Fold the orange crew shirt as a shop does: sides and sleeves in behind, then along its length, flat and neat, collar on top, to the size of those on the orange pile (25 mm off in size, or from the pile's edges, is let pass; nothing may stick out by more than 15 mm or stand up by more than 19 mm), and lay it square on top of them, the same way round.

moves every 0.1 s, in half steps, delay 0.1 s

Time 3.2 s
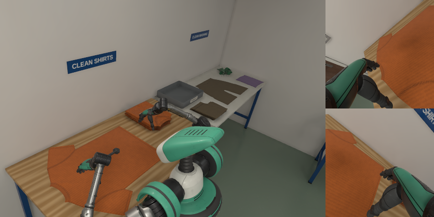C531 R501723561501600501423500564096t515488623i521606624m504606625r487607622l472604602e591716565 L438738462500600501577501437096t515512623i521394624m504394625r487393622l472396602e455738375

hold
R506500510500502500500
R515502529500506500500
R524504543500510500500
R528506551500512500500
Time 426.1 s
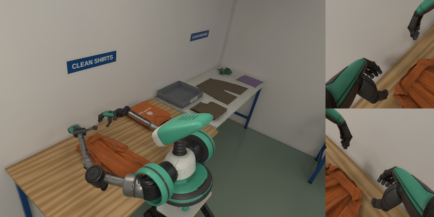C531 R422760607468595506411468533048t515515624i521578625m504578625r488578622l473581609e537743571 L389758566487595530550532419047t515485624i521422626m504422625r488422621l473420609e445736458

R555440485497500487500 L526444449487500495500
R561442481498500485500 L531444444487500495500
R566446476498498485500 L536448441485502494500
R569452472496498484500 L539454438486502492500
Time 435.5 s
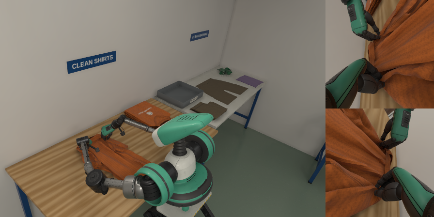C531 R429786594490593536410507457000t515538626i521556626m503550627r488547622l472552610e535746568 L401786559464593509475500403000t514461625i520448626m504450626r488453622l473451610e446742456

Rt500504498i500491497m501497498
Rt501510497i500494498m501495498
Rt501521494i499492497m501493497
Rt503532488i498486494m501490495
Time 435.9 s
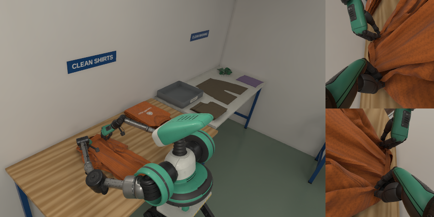C531 R429786594490593536410507457000t515537626i522552626m504550627r488547622l472549610e535746568 L401786559464593509475500403000t514462625i520448626m504450626r488453622l473451610e446742456

R502492501t504538482i498482491m501488493 L501492498
R502480501499500502500 L501478498
R502466501 L499466498
R504462501499500502500t504534483i499480491e507486512 L499460496
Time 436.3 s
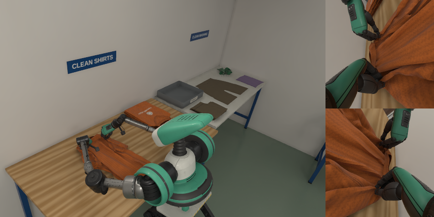C531 R430784595489593536410506457000t515542625i521554626m503550627r488547622l472549610e535745569 L401783559464593509475500403000t514462625i520448626m504450626r488453622l473451610e446742456

R506458502499500502500 L498458493
R507458504499500504500 L500456494
R508452502 L500452494
R514452504497500503500 L499448489
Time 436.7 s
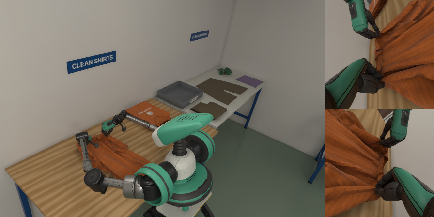C531 R431776595487593536410504457000t515542625i521554626m503548626r488547622l472549610e537743571 L400775558464593509475500403000t514462625i520448626m504450626r488453622l473451610e445739455

R515448504498500506500 L500446485502500501500
R521448507498500506500 L499444481
R523446506498500506500 L500446477502498501500
R528446505498502506500 L501446473502498501500
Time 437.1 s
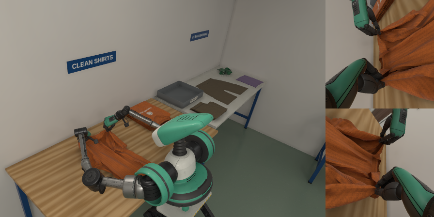C531 R434765596484592535410501457000t515542625i521554626m503548626r488547622l472549610e540742574 L400764555463593510475501403000t514462625i520448626m504450626r488453622l473451610e443735452

R532450504498502506500 L502448469504498501500e489482464
R535452507498504506500 L502450468506498500500
R535458507498504506500 L503456466506496500500
R534460505 L504462468
